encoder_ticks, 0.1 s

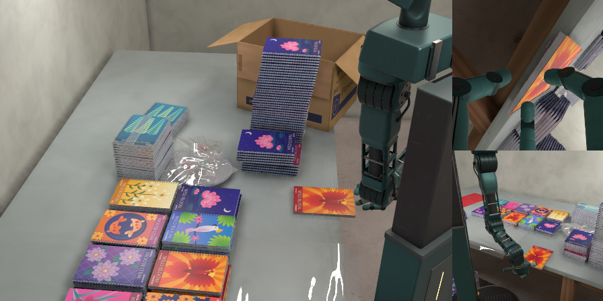R joints 77 5 88 12 -100 -122, 254 -213 17, 56 58 -58, 41 42 81, 45, tips 0 -31 153, 27 16 153, -27 15 153. Torso joints 715. Camera -687 1075 1215, 66 -51 -54, -62 -79 -1
2926,2100,3052,2185,905,663,45,0,-31,153,27,16,153,-27,15,153,715

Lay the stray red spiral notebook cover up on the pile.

2928,2104,3016,2229,907,662,46,0,-31,153,27,16,153,-27,16,153,714
